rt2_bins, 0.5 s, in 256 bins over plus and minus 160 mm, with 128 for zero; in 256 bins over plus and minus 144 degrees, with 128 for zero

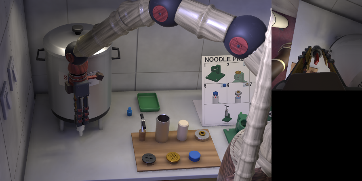R 614 466 163, 0 0 -100, 100 10 0, 40. Camera -655 765 1199, 76 -31 -57, -35 -93 4

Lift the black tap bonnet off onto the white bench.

0 128 128 128 128 128 128 157
